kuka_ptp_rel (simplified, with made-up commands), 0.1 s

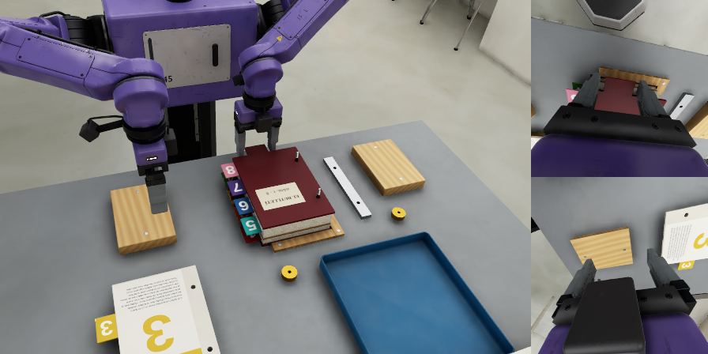R joints 128 39 64 105 -31 -100 -1, 470 -143 136, 0 0 -100, 100 -1 0, 94. L joints 150 29 45 135 -35 -64 90, 327 104 61, 0 0 -100, 0 100 0, 65. Torso joints 616. Base. Camera 1090 -183 726, -68 28 -68, 33 94 6

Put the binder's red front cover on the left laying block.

L: PTP_REL {A1 -0.05, A2 0.01, A3 -0.05, A4 0.00, A5 -0.02, A6 0.05, A7 0.00}
L: GRIP(25.2)
